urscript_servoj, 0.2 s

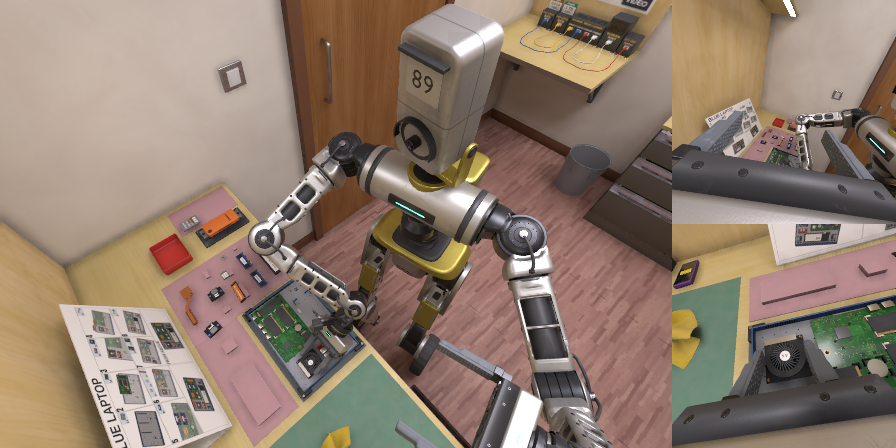R joints 68 15 -117 104 13 -91 -58, 441 -58 32, 75 -16 -64, -21 -98 0, 54. L joints 62 40 -8 85 -54 89 -38, 453 205 530, 5 -100 -7, -100 -4 -3, 110. Torso joints 458. Base. Camera 596 182 1020, -46 -38 -80, -61 79 -3
servoj([1.1824, 0.2641, -2.0381, 1.8154, 0.2339, -1.5881, -1.0048]) # right
rq_move(130) # right
servoj([1.0901, 0.7035, -0.1327, 1.4899, -0.9360, 1.5526, -0.6584]) # left
rq_move(0) # left
set_torso([0.458])
set_base([0.000, 0.000, 0.0000])

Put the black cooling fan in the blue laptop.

servoj([1.1727, 0.2599, -2.0432, 1.8007, 0.2258, -1.5809, -1.0009]) # right
rq_move(139) # right
set_base([0.000, 0.000, -0.0001])
